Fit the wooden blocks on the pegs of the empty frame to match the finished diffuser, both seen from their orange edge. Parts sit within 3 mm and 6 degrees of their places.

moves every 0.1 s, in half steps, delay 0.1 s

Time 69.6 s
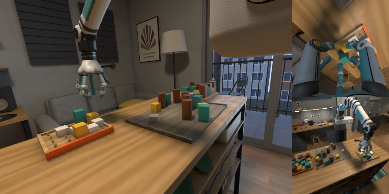C513 R446527405498600502427500431061t500461646i537488647m523531647r477531647l464488646e511422337

R621500543501504498500
R621500543500504500500
R621500543500504500500
R621500543501504498500
R619500541
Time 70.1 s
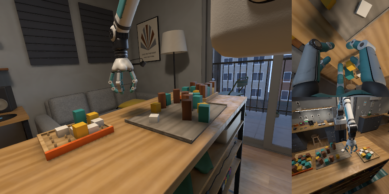C513 R478527417499600502425501434061t500461646i537488647m523531647r477531647l464488646e526412343

R619502542501502498500
R621502543501504498500
R621502543500504500500
R619504542500504500500
R619506542501504498500
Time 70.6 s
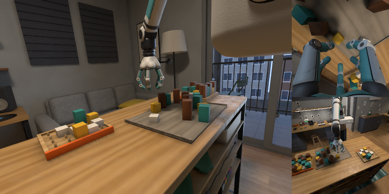C513 R511528429499600502423501437061t500461646i537488647m523531647r477531647l464488646e541409348

R619508542501504498500
R619510541
R618514540501502498500
R607518539501504498500
R593522533
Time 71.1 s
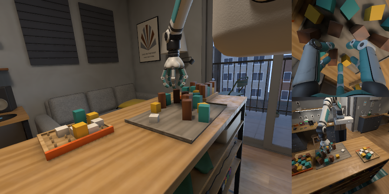C513 R543531441500600502421501439061t500461646i537488647m523531647r477531647l464488646e555414355

R568526524
R544530513
R522522504
R506508500
R501502498500502500500
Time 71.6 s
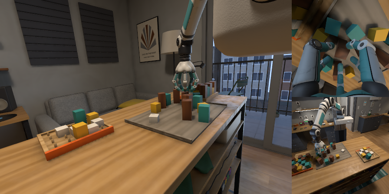C513 R554536445500600502420501439061t500461646i537488647m523531647r477531647l464488646e560419358

hold
Ri499501500m499499500r500499500l501500500
R497508497t500503500i496502500m497496500r503496500l504501500
R493520496t500507500i493503500m495494500r505494500l507502500
R495528496502502501500t500510500i490503500m494492500r506491500l510503500
